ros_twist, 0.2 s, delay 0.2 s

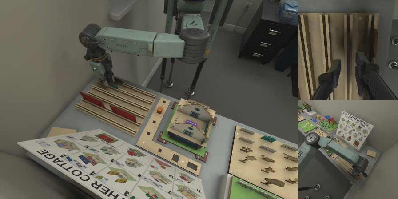R 652 -252 54, 0 0 -100, -100 0 0, 24. Base. Camera 1004 153 621, -50 -24 -83, -43 90 -1

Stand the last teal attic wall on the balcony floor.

twist: {linear: {x: 0.001, y: 0.003, z: -0.007}, angular: {x: 0.00, y: 0.00, z: 0.00}}
gripper: {position: 0.024}
cmd_vel: {linear: {x: 0.000, y: 0.000}, angular: {z: 0.00}}
